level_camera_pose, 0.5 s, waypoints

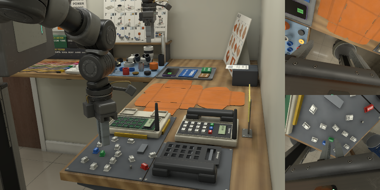R -123 386 795, 0 100 0, 46 0 -89, 14. L 26 211 1455, 0 100 0, -15 0 -99, 110. Base. Camera 1240, -1 31 95, 100 5 0
R469597449500600500546500411014 L507553614500600500485500401110 B500500500

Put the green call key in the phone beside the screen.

R467600448500600500598500482014
